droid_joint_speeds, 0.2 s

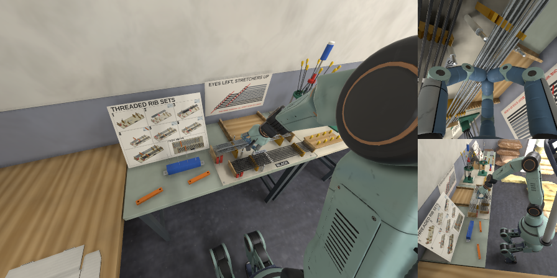R joints 24 5 118 46 24 -62, 483 -154 87, 49 1 -87, 87 1 49, 1, tips 0 -10 133, 7 4 133, -7 4 133. Torso joints 66. Base. Head -18 45. Camera 86 185 586, 67 -22 -71, -31 -95 0

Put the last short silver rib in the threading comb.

[0.01, 0.09, 0.13, 0.39, -0.12, -0.43, 1.00, 0.000, 0.000, 0.000, 0.000, 0.000, 0.000, 0.000, 0.000, 0.000, 0.000, 0.000, 0.000, 0.00, 0.00, 0.00]
